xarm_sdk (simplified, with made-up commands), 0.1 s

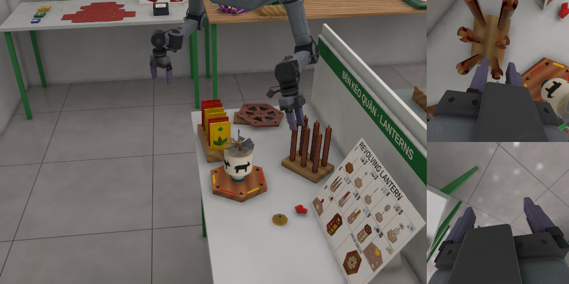R 260 -293 132, 0 0 -100, 0 -100 0, 94. L 346 517 194, 4 34 -94, 99 -14 -1, 36. Base. Camera 1708 1228 1080, -65 -54 -54, -63 78 -2
right.set_servo_cartesian([259.9, -293.0, 131.9, -180.0, 0.1, 0.0])
right.set_gripper_position(850)
left.set_servo_cartesian([346.2, 517.2, 193.8, -179.7, -19.9, 82.0])
left.set_gripper_position(324)
base.move(0.0, 0.0, 0.0)

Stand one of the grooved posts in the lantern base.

right.set_servo_cartesian([260.0, -293.0, 132.0, -180.0, 0.0, 0.0])
left.set_servo_cartesian([346.2, 517.0, 176.4, -179.8, -20.0, 81.9])
